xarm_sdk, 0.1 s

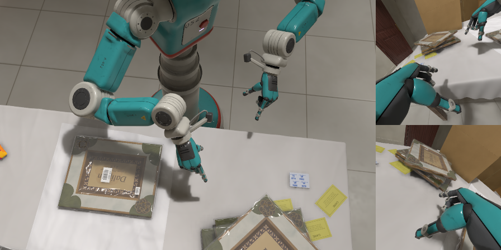R 385 -219 74, 24 31 -92, 85 -53 4, 47, tips 10 -8 81, 10 69 82, 4 29 49, -7 26 44, -14 26 40. L 341 -24 68, -12 -57 -81, -94 33 -10, 46, tips 10 7 81, 10 -69 82, 4 -29 50, -7 -26 44, -14 -25 40. Camera 549 -388 849, -31 24 -92, 62 79 0
right.set_servo_cartesian([384.7, -219.2, 74.1, 177.5, -22.9, 59.0])
right.set_gripper_position(631)
right.move_thumb(10.2, -7.8, 81.2)
right.move_index(10.2, 69.4, 81.8)
right.move_middle(4.2, 28.9, 49.2)
right.move_ring(-6.7, 26.5, 43.9)
right.move_little(-14.4, 26.3, 39.5)
left.set_servo_cartesian([340.7, -24.4, 67.9, -173.2, -34.9, -113.5])
left.set_gripper_position(623)
left.move_thumb(10.0, 7.4, 81.4)
left.move_index(10.0, -69.3, 81.8)
left.move_middle(3.7, -28.7, 49.6)
left.move_ring(-6.8, -26.3, 43.7)
left.move_little(-14.0, -25.3, 39.7)

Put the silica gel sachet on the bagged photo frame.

right.set_servo_cartesian([417.7, -169.9, 73.5, 177.8, -25.4, 54.9])
right.set_gripper_position(629)
right.move_thumb(10.9, -6.9, 82.1)
right.move_index(10.2, 69.6, 82.0)
right.move_middle(4.5, 28.7, 49.4)
right.move_ring(-6.1, 26.2, 44.2)
right.move_little(-14.3, 25.7, 40.2)
left.set_servo_cartesian([345.7, 15.1, 68.1, -172.1, -33.1, -112.6])
left.set_gripper_position(622)
left.move_thumb(9.9, 7.5, 81.7)
left.move_index(10.0, -69.9, 81.6)
left.move_middle(3.7, -28.4, 50.0)
left.move_ring(-6.9, -26.4, 43.5)
left.move_little(-13.7, -25.3, 39.7)
